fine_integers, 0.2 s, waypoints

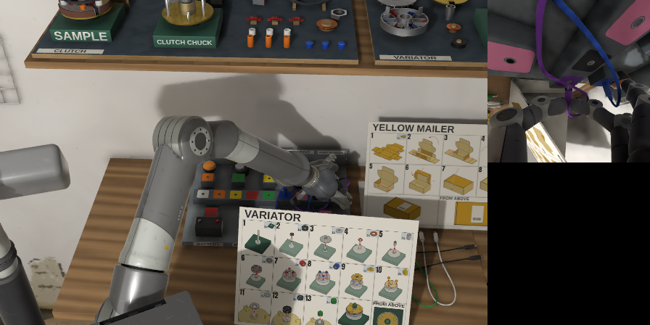R 419 -708 930, 16 -72 -67, 98 2 22, 4, tips 0 -15 159, 30 93 176, 0 12 160, -30 106 172. Base. Camera -694 62 2160, 71 -29 -64, -40 -92 -2
41941,-70753,93032,17409,16092,-5233,359,0,-1514,15857,3034,9320,17650,0,1175,16048,-3034,10569,17183,0,0,0

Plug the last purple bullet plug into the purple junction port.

41946,-70767,92712,17412,16096,-5234,0,0,-799,15442,3034,9344,17634,0,84,15420,-3034,10659,17066,-1,0,-1
